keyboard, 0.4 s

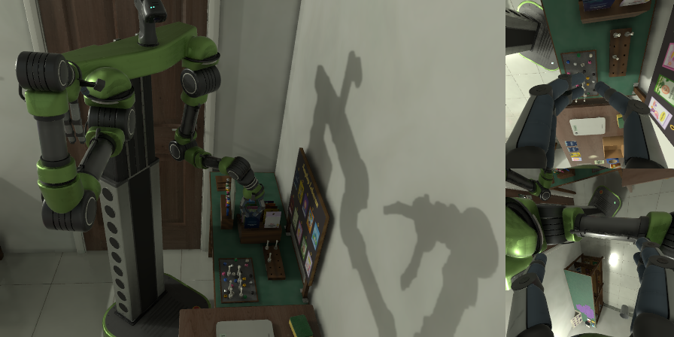R -383 498 911, 0 90 43, 11 43 -90, 126, tips 0 -75 146, 12 74 147, -12 74 147. L 101 1146 1338, 1 100 0, 100 -1 -7, 14, tips 0 16 145, 12 -15 147, -12 -15 147. Base. Camera 2165, 5 56 82, 100 -9 0

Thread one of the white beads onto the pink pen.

R> d1 B 8 -4 -2.1
